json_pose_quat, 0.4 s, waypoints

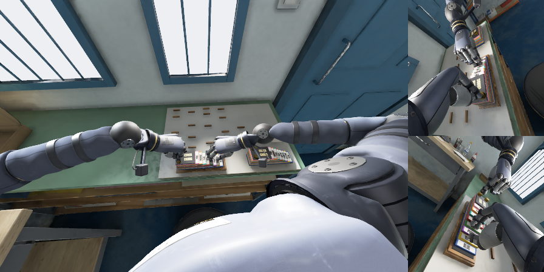R 336 -172 63, 12 32 -94, 31 89 34, 15, tips 15 32 124, 24 62 125, 7 62 125, -10 40 66, -21 39 59. L 371 -26 112, 0 -1 -100, 3 100 -1, 0, tips 7 -48 122, 18 -42 122, 6 -43 74, -10 -40 66, -22 -40 59. Base. Head -23 55. Camera 115 -28 598, 53 -22 -82, -39 -92 0
{"right": {"position": [0.336, -0.172, 0.063], "rotation": [0.033, 0.165, 0.971, 0.171], "gripper": 0.015, "thumb": [0.015, 0.032, 0.124], "index": [0.024, 0.062, 0.125], "middle": [0.007, 0.062, 0.125], "ring": [-0.010, 0.040, 0.066], "little": [-0.021, 0.039, 0.059]}, "left": {"position": [0.371, -0.026, 0.112], "rotation": [0.002, 0.017, 1.000, -0.004], "gripper": 0.000, "thumb": [0.007, -0.048, 0.122], "index": [0.018, -0.042, 0.122], "middle": [0.006, -0.043, 0.074], "ring": [-0.010, -0.040, 0.066], "little": [-0.022, -0.040, 0.059]}, "base": [0.000, 0.000, 0.000], "head": [-0.399, 0.958]}

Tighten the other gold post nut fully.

{"right": {"position": [0.336, -0.173, 0.059], "rotation": [0.030, 0.165, 0.972, 0.167], "gripper": 0.017, "thumb": [0.015, 0.031, 0.125], "middle": [0.006, 0.066, 0.128]}, "left": {"rotation": [-0.002, 0.050, 0.999, -0.002], "thumb": [0.016, -0.043, 0.125], "index": [0.017, -0.051, 0.125], "ring": [-0.010, -0.041, 0.066], "little": [-0.021, -0.040, 0.058]}}
